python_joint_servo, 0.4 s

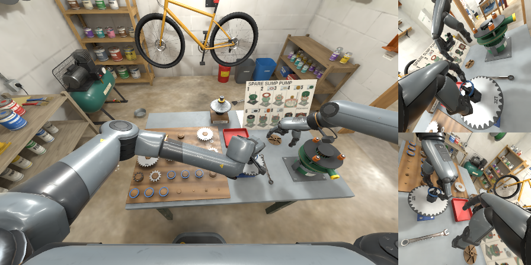R joints 35 98 -52 112 119 -39 -44, 503 -358 207, 0 0 -100, 60 80 0, 52, tips 17 0 124, 28 93 125, 6 44 75, -13 40 67. L joints 68 15 -92 97 20 -53 74, 451 -235 157, 10 -10 -99, -68 72 -14, 21, tips 17 -20 108, 26 -71 110, 6 -45 64, -14 -43 56. Torso joints 798. Base. Head 0 50. Camera 127 -1 707, 64 0 -77, 0 -100 0
right.servo_j([0.619, 1.717, -0.915, 1.954, 2.081, -0.680, -0.769])
right.gripper.move(0.052)
right.move_thumb(0.017, 0.000, 0.124)
right.move_index(0.028, 0.093, 0.125)
right.move_middle(0.006, 0.044, 0.075)
right.move_ring(-0.013, 0.040, 0.067)
left.servo_j([1.192, 0.269, -1.612, 1.691, 0.355, -0.924, 1.289])
left.gripper.move(0.021)
left.move_thumb(0.017, -0.020, 0.108)
left.move_index(0.026, -0.071, 0.110)
left.move_middle(0.006, -0.045, 0.064)
left.move_ring(-0.014, -0.043, 0.056)
torso.move(0.798)
base.move(0.000, 0.000, 0.000)
head.move(-0.001, 0.880)

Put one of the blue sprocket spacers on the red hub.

right.move_thumb(0.016, 0.000, 0.124)
right.move_middle(0.006, 0.044, 0.074)
left.servo_j([1.171, 0.274, -1.620, 1.689, 0.316, -0.914, 1.302])
left.gripper.move(0.006)
left.move_thumb(0.018, -0.027, 0.106)
left.move_index(0.025, -0.064, 0.107)
left.move_ring(-0.013, -0.043, 0.056)
head.move(-0.003, 0.880)
